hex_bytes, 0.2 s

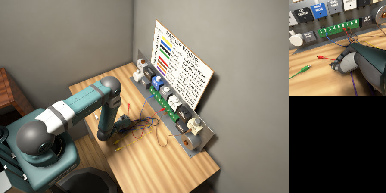R -57 1122 656, -4 58 81, 100 0 5, 0, tips 16 35 124, 16 55 126, 7 45 65. Base. Camera 1134, 6 80 59, 100 -7 0

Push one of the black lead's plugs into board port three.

8AC802789808823873FFF8008008008008008008008017EE800800800
